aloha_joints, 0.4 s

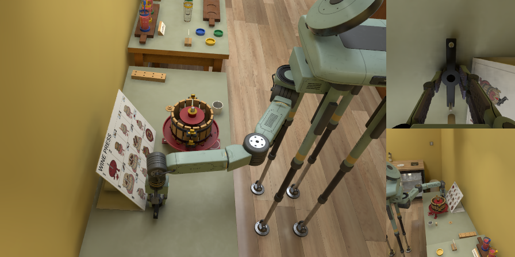R joints -69 90 90 59 90 90 -81, 740 418 27, 0 0 -100, 100 1 0, 37. Torso joints 617. Base. Camera 648 1053 1180, -2 -67 -74, -100 -4 6
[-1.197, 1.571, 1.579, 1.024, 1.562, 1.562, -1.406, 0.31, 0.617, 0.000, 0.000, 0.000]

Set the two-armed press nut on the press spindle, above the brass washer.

[-1.197, 1.571, 1.578, 1.024, 1.562, 1.561, -1.406, 0.22, 0.617, 0.000, 0.000, 0.000]
